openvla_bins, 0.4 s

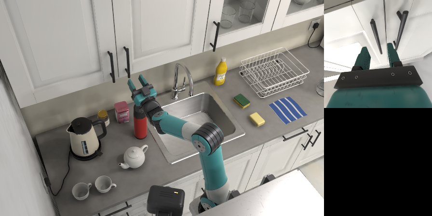R -116 -119 1596, -50 -83 24, -84 39 -37, 45. Camera 1784, 3 -65 -76

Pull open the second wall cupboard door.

110 96 137 128 139 141 97
